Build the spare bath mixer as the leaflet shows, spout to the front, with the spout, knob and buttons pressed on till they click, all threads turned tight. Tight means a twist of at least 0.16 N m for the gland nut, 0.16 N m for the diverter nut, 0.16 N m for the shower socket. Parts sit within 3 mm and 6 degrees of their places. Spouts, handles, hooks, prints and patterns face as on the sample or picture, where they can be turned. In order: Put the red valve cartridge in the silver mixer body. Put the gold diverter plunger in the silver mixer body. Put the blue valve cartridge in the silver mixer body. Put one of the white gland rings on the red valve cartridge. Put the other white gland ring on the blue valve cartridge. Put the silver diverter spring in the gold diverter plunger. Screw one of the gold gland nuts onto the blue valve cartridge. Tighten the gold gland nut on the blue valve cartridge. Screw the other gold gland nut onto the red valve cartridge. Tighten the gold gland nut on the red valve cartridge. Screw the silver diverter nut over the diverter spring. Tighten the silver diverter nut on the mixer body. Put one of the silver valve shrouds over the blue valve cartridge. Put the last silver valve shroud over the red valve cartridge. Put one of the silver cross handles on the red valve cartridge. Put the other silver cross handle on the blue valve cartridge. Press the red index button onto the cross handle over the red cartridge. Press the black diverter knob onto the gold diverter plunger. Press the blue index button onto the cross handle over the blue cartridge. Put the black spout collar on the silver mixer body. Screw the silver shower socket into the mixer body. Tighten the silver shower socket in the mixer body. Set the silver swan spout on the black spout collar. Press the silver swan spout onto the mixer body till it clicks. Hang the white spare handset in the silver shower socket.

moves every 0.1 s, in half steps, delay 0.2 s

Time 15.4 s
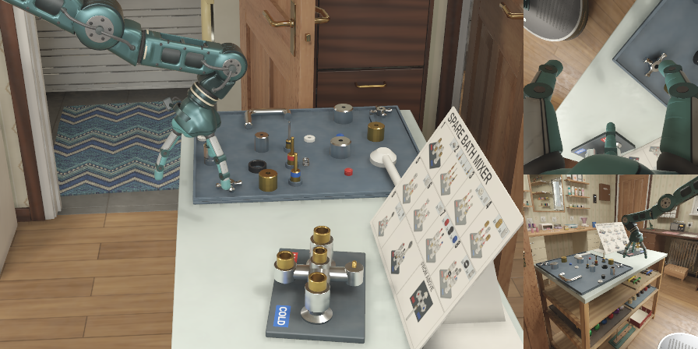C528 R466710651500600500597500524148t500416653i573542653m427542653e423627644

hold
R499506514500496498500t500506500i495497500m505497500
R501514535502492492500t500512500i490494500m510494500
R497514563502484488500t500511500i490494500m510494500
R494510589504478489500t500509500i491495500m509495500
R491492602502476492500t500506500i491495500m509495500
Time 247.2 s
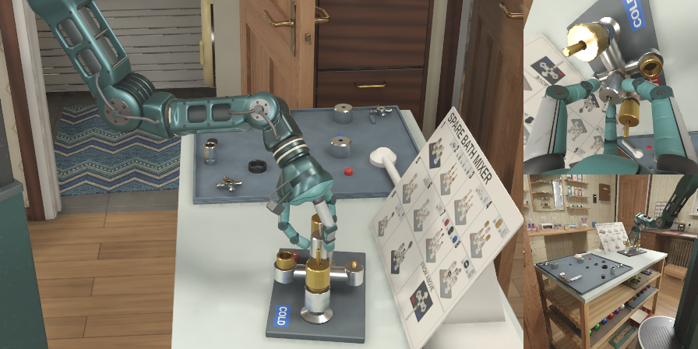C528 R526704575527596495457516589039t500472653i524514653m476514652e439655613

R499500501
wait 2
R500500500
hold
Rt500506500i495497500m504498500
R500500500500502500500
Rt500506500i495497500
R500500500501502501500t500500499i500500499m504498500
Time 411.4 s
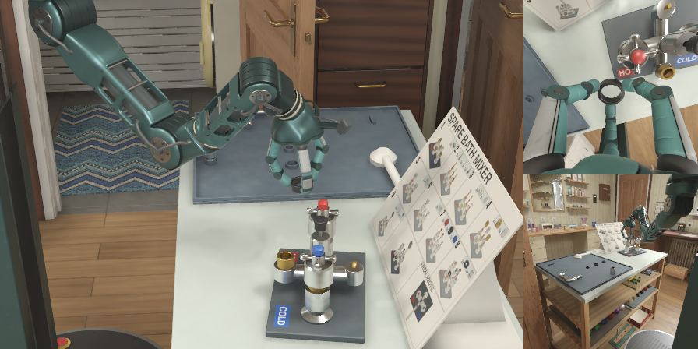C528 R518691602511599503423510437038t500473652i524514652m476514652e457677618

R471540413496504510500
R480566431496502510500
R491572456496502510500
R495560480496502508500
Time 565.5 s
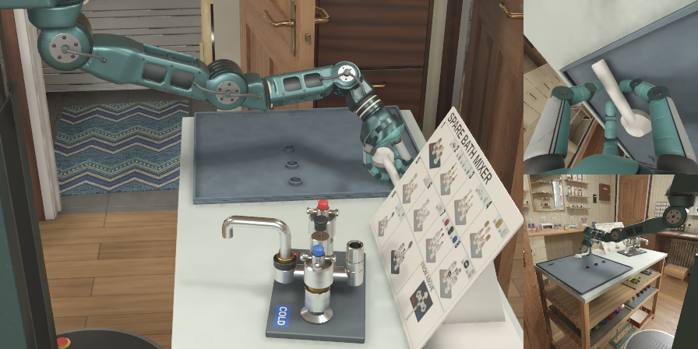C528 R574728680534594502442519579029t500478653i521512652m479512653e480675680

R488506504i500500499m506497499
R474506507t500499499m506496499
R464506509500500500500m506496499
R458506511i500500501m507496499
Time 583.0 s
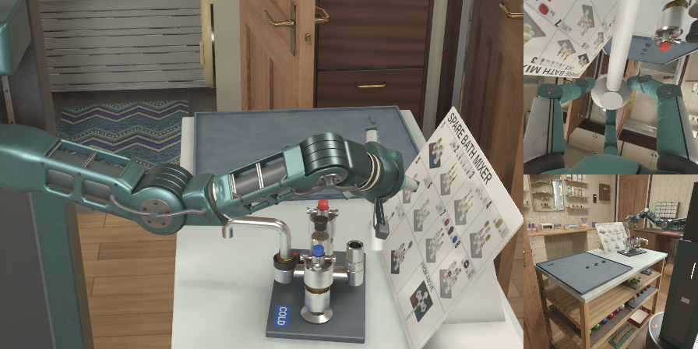C528 R548669576516535592409470528055t500465651i531518652m468518651e461667540

R474496494530494501500i474490490m527489489
R482502498524496500500i474490490m527489489
R492510500514498500500i474490490m527489489
R498514500506500500500i474490490m527489489
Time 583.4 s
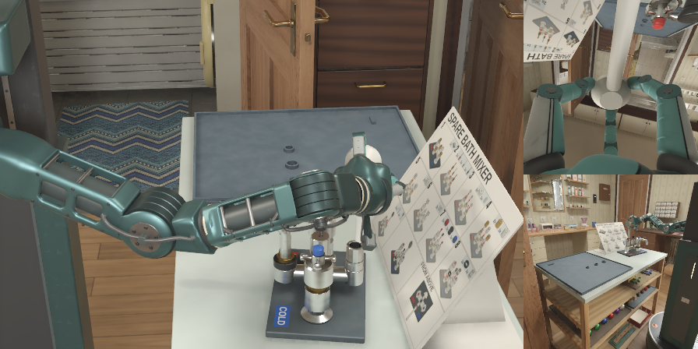C528 R542667575511512599408465515055t500465651i531518652m468518651e458674537

R500510500i474490490m527489489
Ri474490490m527489489
R498502500i474490490m527489489
Ri474490490m528489489
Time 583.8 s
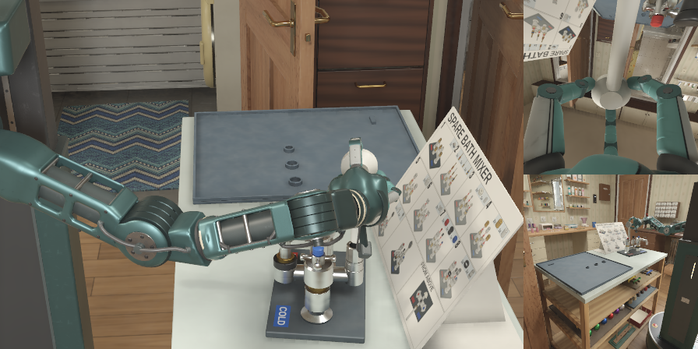C528 R541669575511508599408464513055t500465651i531518652m468518651e457676537

R500500500i474490490m528489489
Ri474490490m528489489
Ri474490490m527489489
R498500498504500500500i474490490m527489489
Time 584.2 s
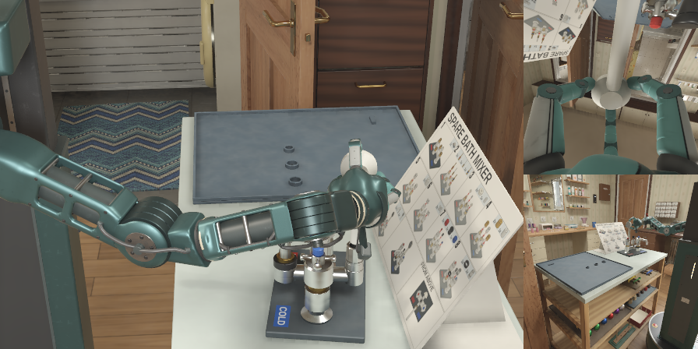C528 R541670575511508599408464513055t500465651i531518652m468518651e457676537

R500504496508500500500t500517494i474490490m527489489
R500508494510500500500i474490490m528489489
R500508496508500500500i474490490m528489489
R500510500t500518494i474489490m528489488
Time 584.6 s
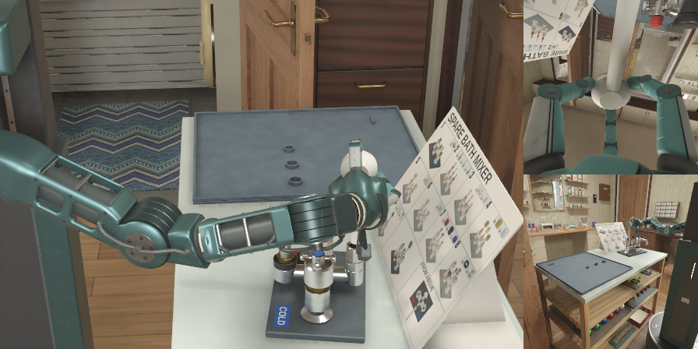C528 R541670574511504599408464512055t500465651i531518652m468518651e457677537

R498512502i474489490m528489488
R498510502i474489490m528489488
Ri474489490m528489489
Ri474489490m528489489
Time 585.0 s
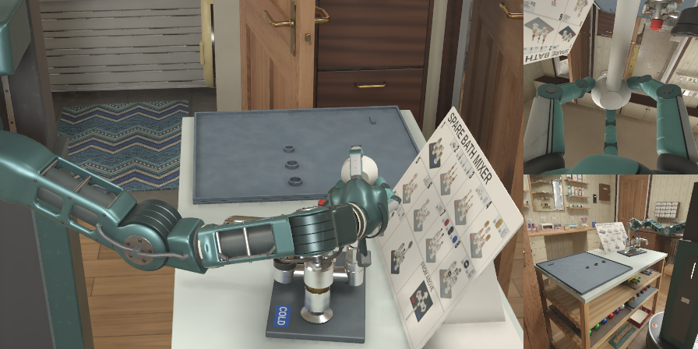C528 R541672574511502599408463511055t500465651i531518652m469518651e456678537

Ri474489490m528489489
Rt500517494i474489490m528489489
R500508500i474490490m528489489
R500526498i474490490m528489489
R498534498i474489490m528489488
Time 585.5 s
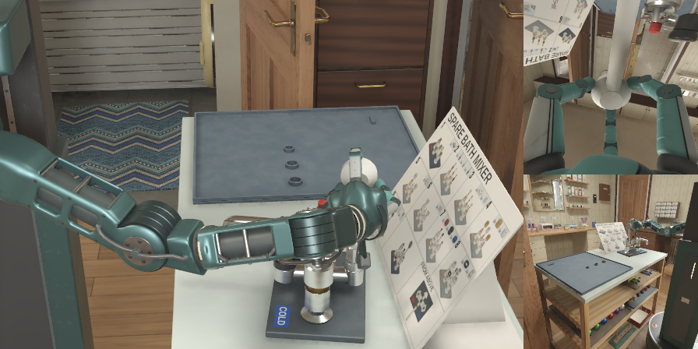C528 R541673574511502599408463511055t500465651i531518652m469518651e456678537

R498528498t500518494i473489490m528489488
R500518498i473489489m528489488
R500508500i473489489m528489488
R500506500500500500500i474489490m528489489
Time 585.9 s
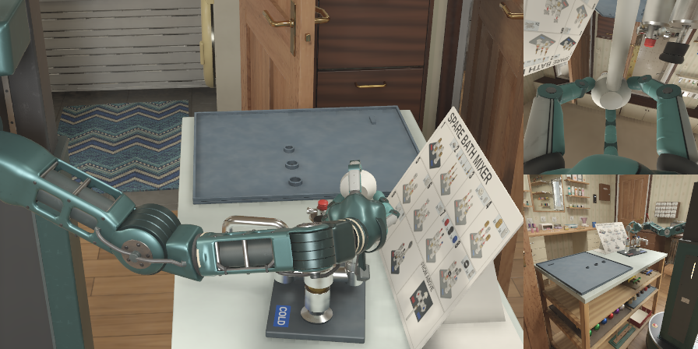C528 R541679574511501599408463511055t500465651i531518652m468518651e455679537

Rt500517494i474490490m528489489
Ri474490490m528489489
Ri474490490m528489488
Ri474490490m528489488
R500504500t500509498i486495496m515494496
R500500500500500502500t500501500i499500500m500500501
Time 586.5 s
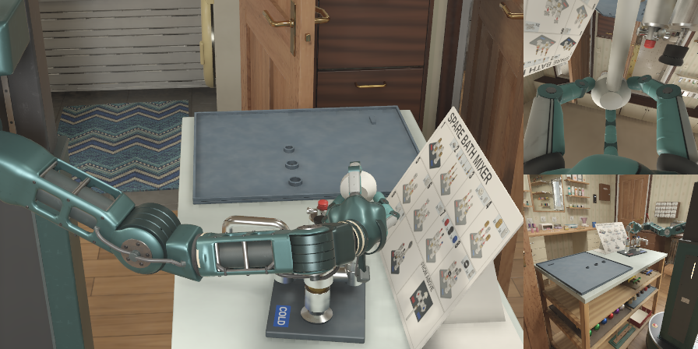C528 R541679574511501599408463511055t500465651i531518652m468518651e456679537

Rt500499500i501500500m499500500
R498498498500500500500t500499500i501501500m499501500
R496498486500500498500t500498500i501501500
R495498466t500498500i502501500m498501500
R495498452t500494500i505503500m495503500
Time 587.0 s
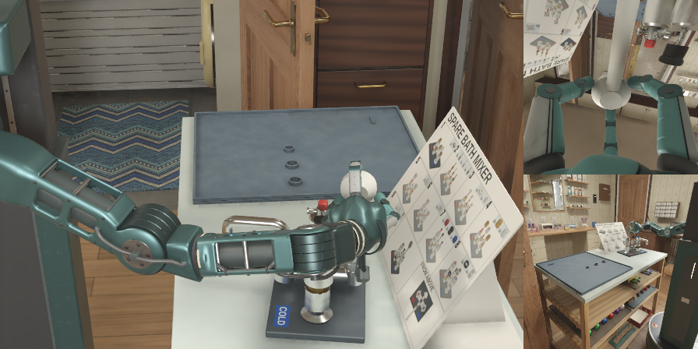C528 R541679574511501599408463511060t500463652i533519652m466520652e455679536

R493500444
R493494458496504502500t500496500m497502500
R490488486492512504500
R486474510490518506500
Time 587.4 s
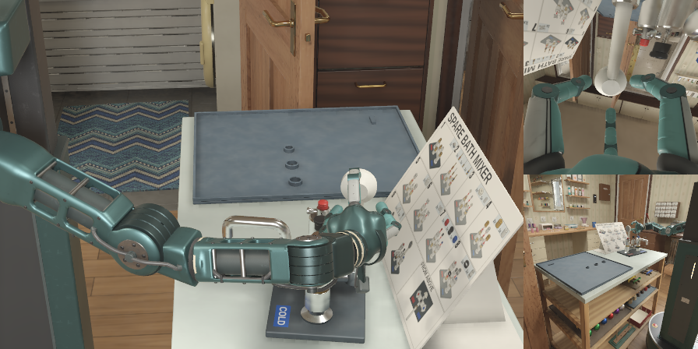C528 R540679563512501599408463511070t500457652i537522652m462522652e455676531

R482456522488524508500
R482444526486528508500t500499500
R487444530484530508500
R495452532482530506500
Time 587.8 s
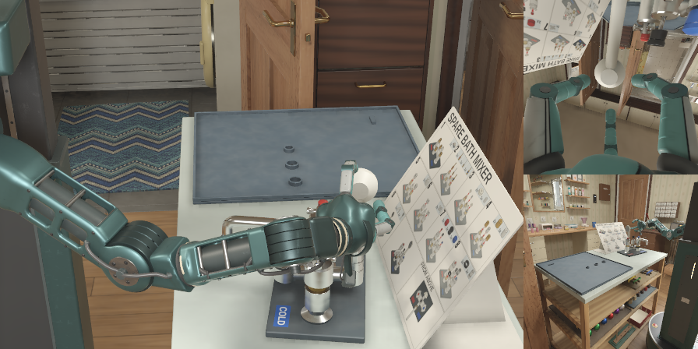C528 R537672565526511596413460528071t500457652i538522652m462522652e450688535

R499466534482532504500
R501478532482532504500
R499486528480532504500
R498492524480532506500
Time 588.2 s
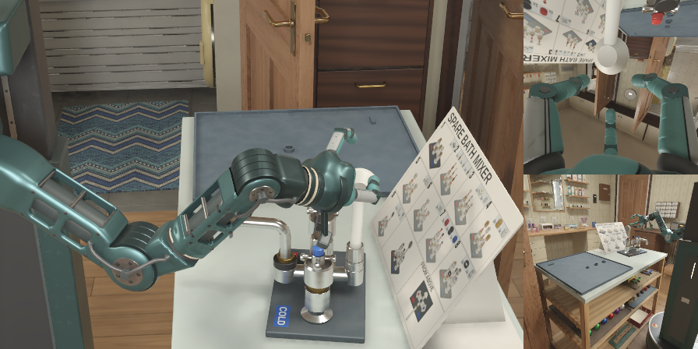C528 R537664572547524585424462553071t500456652i538522652m462522652e451690544

R496496520480534506500
R494498516482534506500
R492502514482532506500
R492504510482532508500
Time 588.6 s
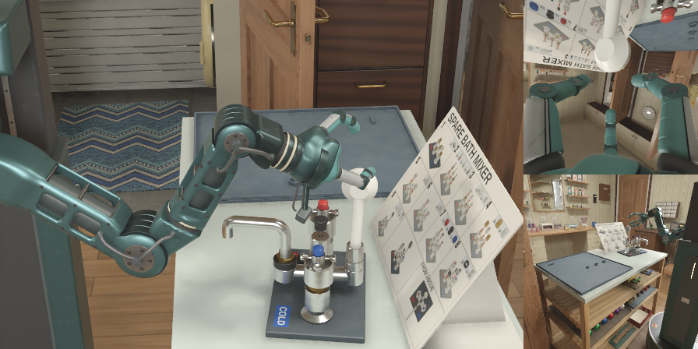C528 R537663576565538566441469575072t500456652i538522652m462522652e452691555

R492506506482534508500
R492506506482534510500
R492510506482534510500
R492512504482534510500
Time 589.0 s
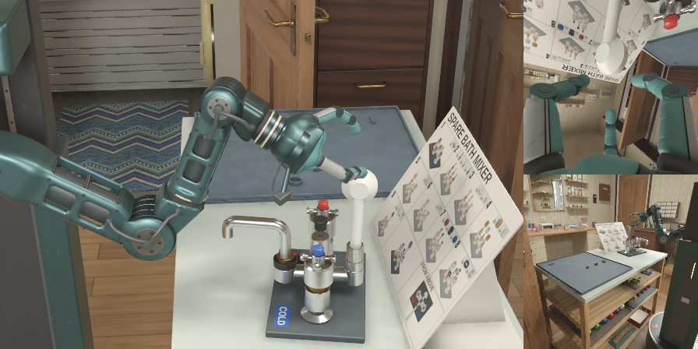C528 R535664577576548543463478590072t500456652i538522652m462522652e453689567

R492514504482534510500
R494516504482534512500
R494518504482532512500
R492516504484530510500
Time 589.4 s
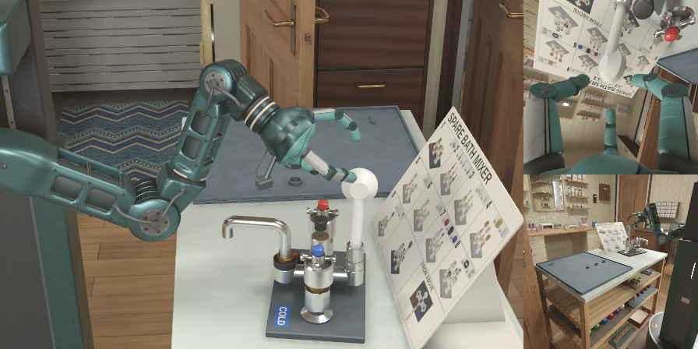C528 R534667577580557519485487598072t500456652i538522652m462522652e452688576

R494512504488524506500
R496508502492516504500
hold
R498500498498502502500
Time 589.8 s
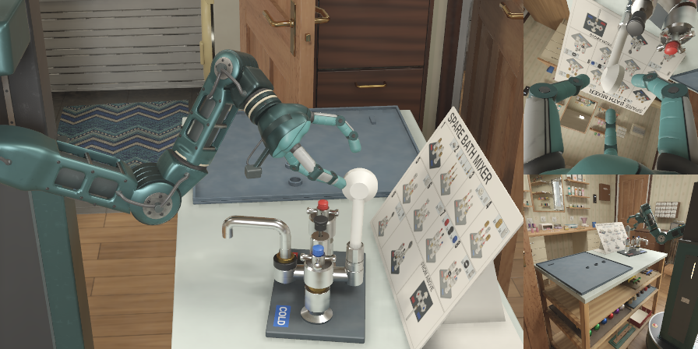C528 R532670578577564494509499600072t500456652i538522652m462522652e451685585

R500500498
R500500500500500500500
hold
hold
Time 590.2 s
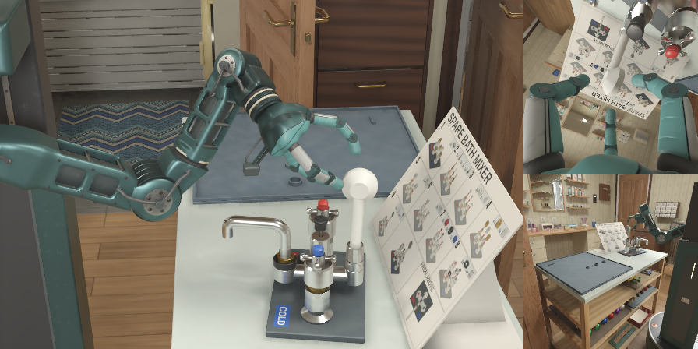C528 R532671577576564492511500599072t500456652i538522652m462522652e451685585

R514510506496504502500t500503500i497498500m503498500
R530520513492506504500t500504500i496498500m504498500
R538526511492506504500t500504500
R538530505t500504500i496498500m504498500
R532526499t500504500i496498500m504498500
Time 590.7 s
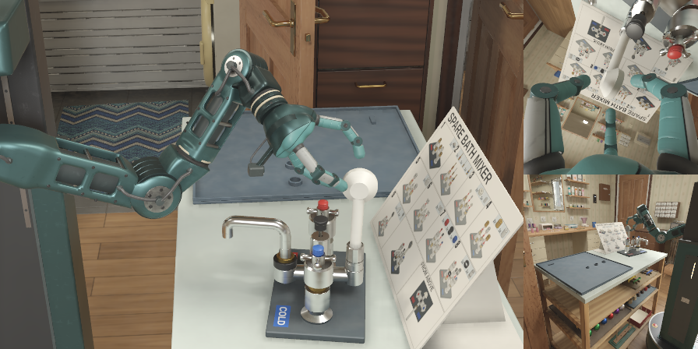C528 R536673579575565487514504599066t500459652i536521652m464521652e452683587

R522518494500500500500t500501500
R510510496t500509498i489493497m511494497
Rt500502500i498499500m502499500
Rt500509498i489494497m511494497
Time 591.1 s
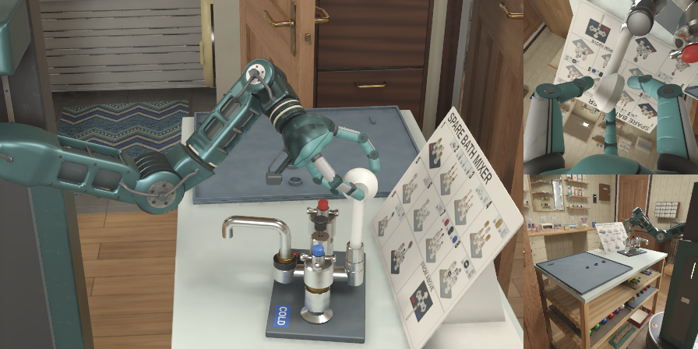C528 R542679578574566486515505599057t500462652i532518652m468518652e453682586

Rt500497502i505503502m496502502
Rt500499501i501500501m499500501
Rt500502502i499500502m501500502
Ri497498501m503498501
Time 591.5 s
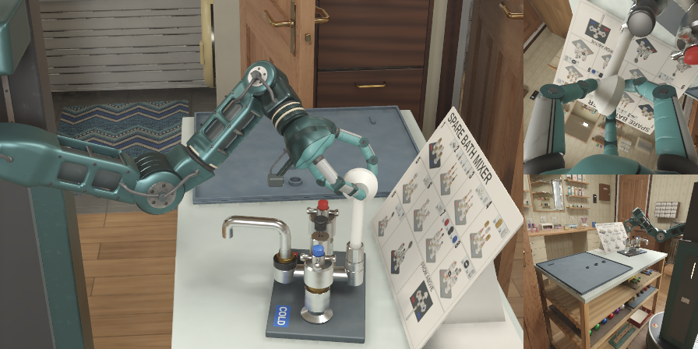C528 R542679579574566486515505599046t500467652i526515651m474515651e453682586

Rt500505500i496498500m504498500
Rt500506500i496498500m504498500
Rt500504498i496498498m504498498
Rt500507497i493496497m507496497
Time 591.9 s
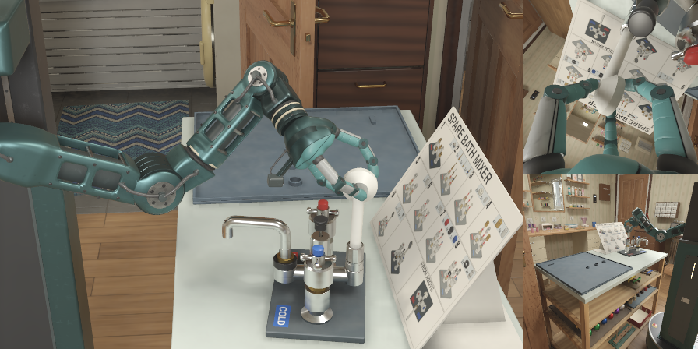C528 R542679578574566486515505599040t500470653i524514653m476514652e453682586

Rt500509496i490494495m510494495
R500500500500498500500i492495497m509495497
R498498500500492500500t500510497i494496498
R496498498500484500500i496497499m506496498
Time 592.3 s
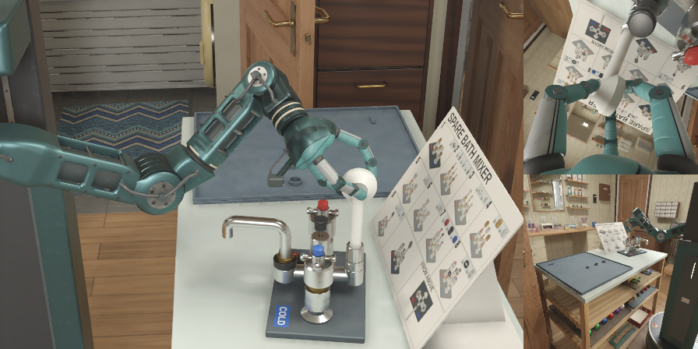C528 R542679578574566486514505599033t500471652i519511650m479512651e453682586

R496498498500476500500t500510497m506496498
R494500496500470500500m505496498
R492500496500464500500i496497498m505495497
R492500494500462500500i496496498m505495497
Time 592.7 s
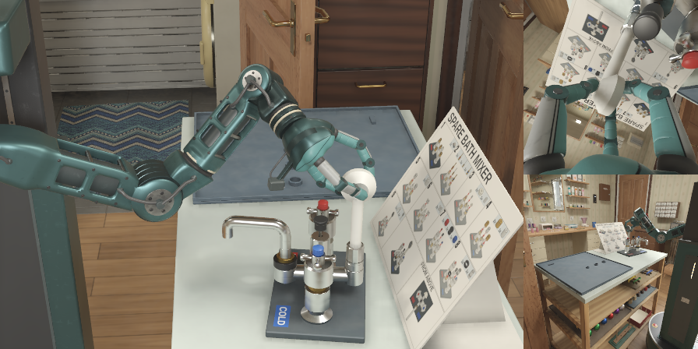C528 R541679578575566496501505600032t500471653i519511651m480512651e451687582

R494500494500464500500i497496498m504495497
R494500494500464500500i497496498m504495498
R496500494500462498500i497496498m504495498
R496500492500462498500i497495498m504494498
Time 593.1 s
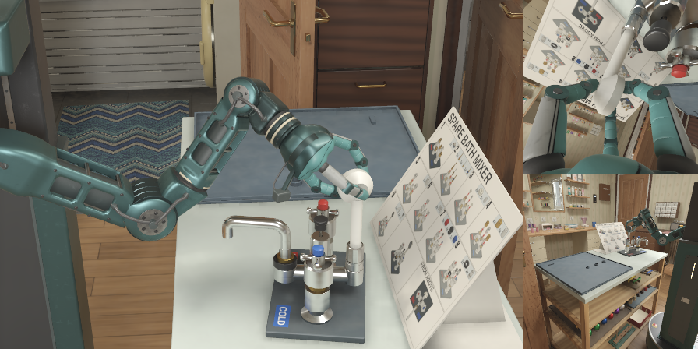C528 R540679578573566516474505596032t500471653i519511651m480511651e450691574

R496500492500464500500i498495498m503494498
R496498492500464500500i498495499m503494498
R496498492500462500500t500511496i498495499m503494498
R498500492500462500500i498495499m503494498
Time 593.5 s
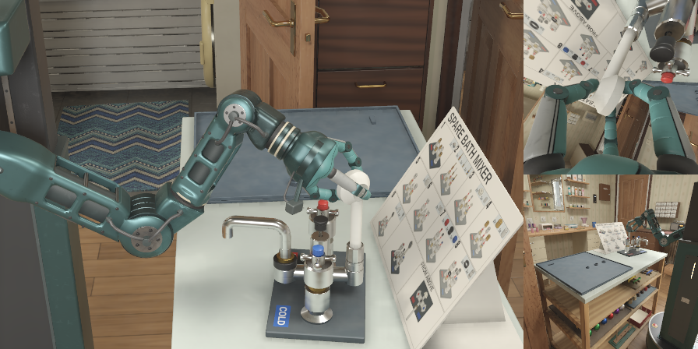C528 R539679577566566536448506585032t500471653i519511650m480511651e450693566

R498500492500464500500i498495499m503494499
R498500492500464500500i498495499m502494499
R500500492500462500500i499495499m502494499
R502500492500462500500i499494498m502494498
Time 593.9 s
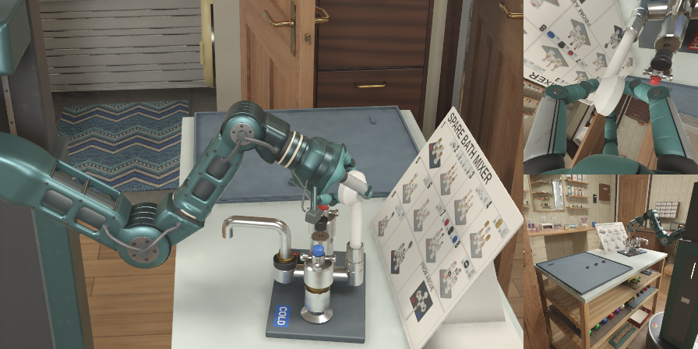C528 R538679576554566553427506568032t500471653i519511651m480511651e451692557

R502500492502464500500i499494498m502493498
R502500492502464500500i500494499m501493499
R502500492500464498500i500494499m501494499
R502498494500464498500i500494499m501493499
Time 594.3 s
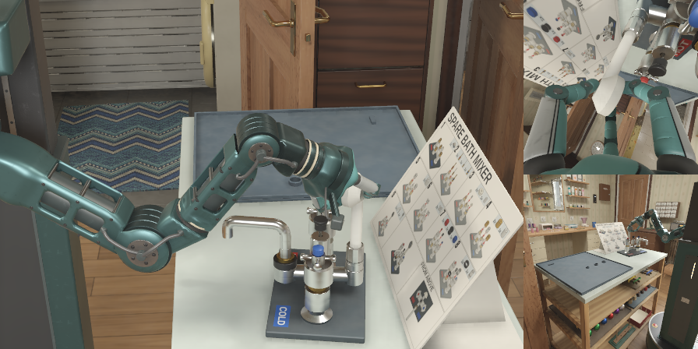C528 R538679575537566566411505545032t500471653i519511650m481511651e454687550

R504500494500464500500t500510496i494496497m507496497
R504500494500466500500
R502498494500476498500
R502498496500484498500
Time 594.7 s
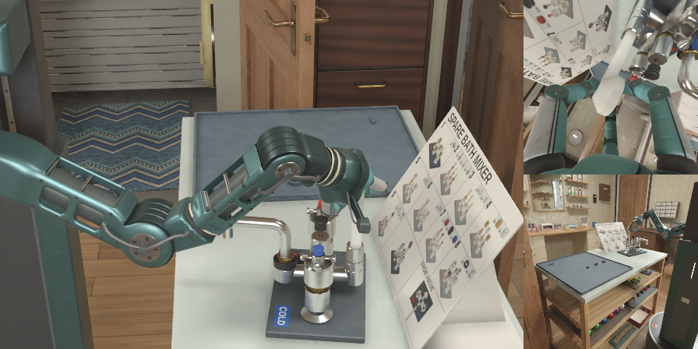C528 R538679574520566573403505522032t500471653i519511650m481511651e457681545

R502498500500490498500
hold
hold
hold
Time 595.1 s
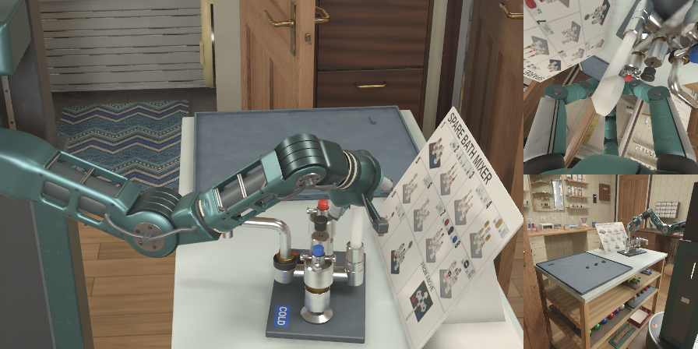C528 R538679573510565575400505508031t500470653i518510650m482510650e459675543

R498500502500506500500
R496498504500510500500
R498498504500508500500
hold
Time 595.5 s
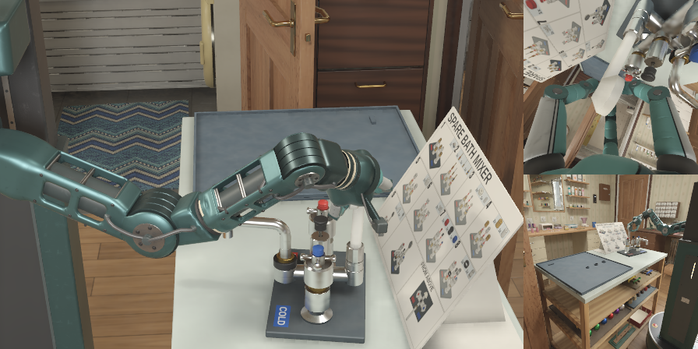C528 R538679573511565575401505511031t500470653i518510650m482510650e459676543

hold
hold
R498500500500502500500t500505498i497498499m502499499
Rt500501500i499500500m501500500
Rt500499500i501501500m499501500
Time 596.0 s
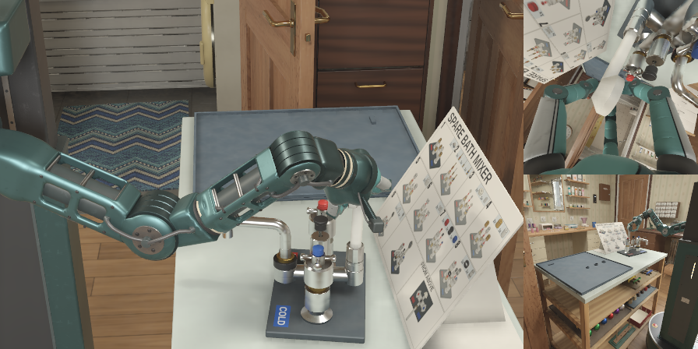C528 R538679574514565574401505514031t500470653i518510650m482510650e458677544

R500498500t500499500i502501500m498501500
Rt500499500i502501500m498501500
R500496496t500498499i503502500m497502500
R496488486t500493499i509505501m490506501
R495476472t500495500i509505502m490506502
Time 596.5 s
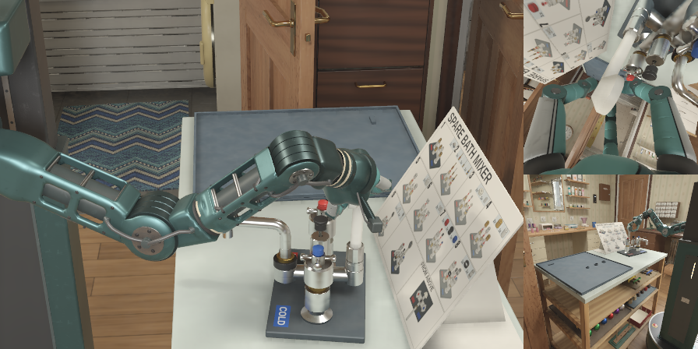C528 R538679574514565574401505514035t500468653i520511650m480511650e458677544

R491462456500498500500t500498500i508505502
R489450442t500501500m496502501
R487444436i503502501
R487446438m498501500
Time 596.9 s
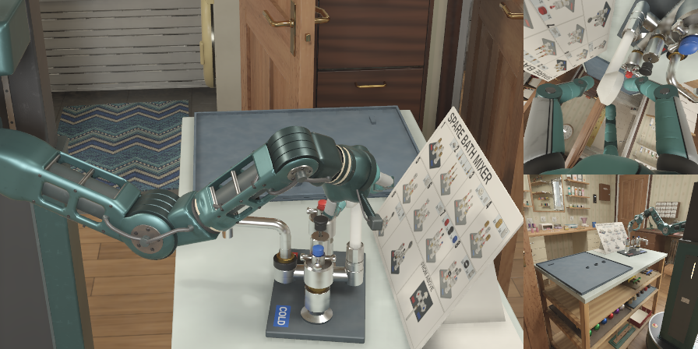C528 R537672567513565574401505513053t500463653i529517652m471517652e459672538

R491456450
R493468466
R496484484
hold
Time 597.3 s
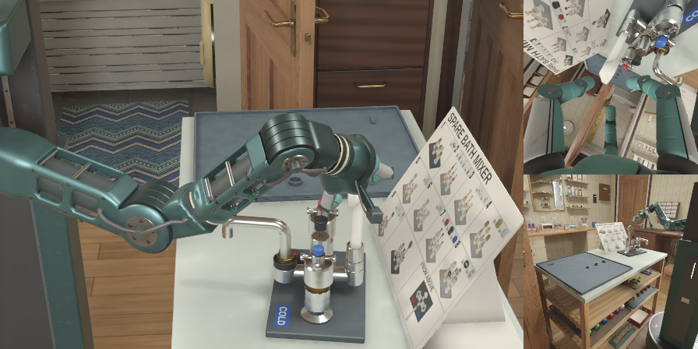C528 R534662555513565574401505513056t500463652i531518653m469518652e459664531

hold
hold
hold
hold
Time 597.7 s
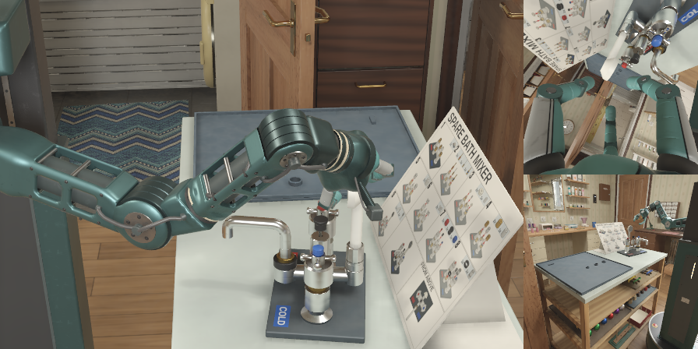C528 R534661553513565574401505513056t500463652i531518653m468518652e459663531

hold
hold
hold
hold
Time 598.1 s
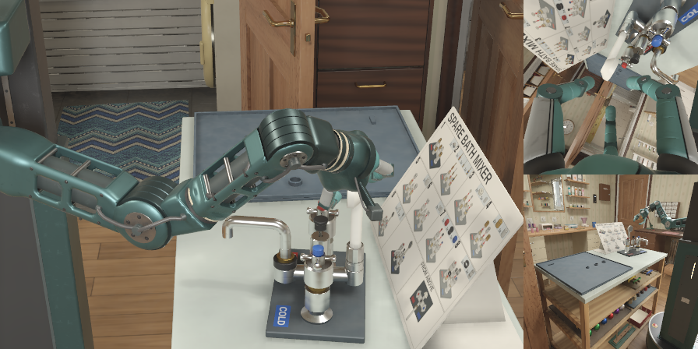C528 R534661553513565574401505513056t500463652i531518653m468518652e459663531

hold
hold
hold
hold
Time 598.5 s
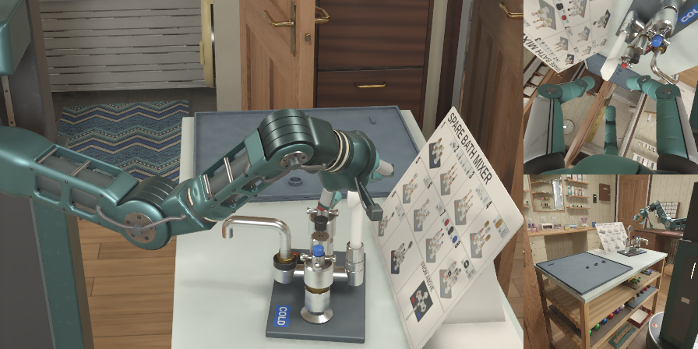C528 R534661554513565574401505513056t500463652i531518653m468518652e459663531

hold
hold
hold
hold
